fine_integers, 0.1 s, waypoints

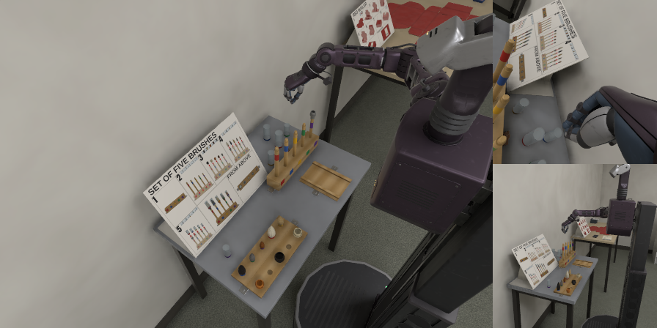R 511 -320 250, 7 -1 -100, 77 64 5, 0, tips 13 34 104, 20 41 105, 6 41 105, -8 34 51, -18 34 46. Base. Camera 92 543 1058, 38 -50 -77, -84 -54 -7
51104,-31988,24959,13001,27823,288,0,1253,3439,10401,1999,4135,10484,572,4121,10541,-838,3430,5110,-1827,3384,4593,0,0,0

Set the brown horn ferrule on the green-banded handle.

51201,-31926,24960,12960,27818,244,0,1264,3824,10272,1881,3985,10447,543,3918,10450,-843,3431,5118,-1777,3335,4650,4989,-1576,-18
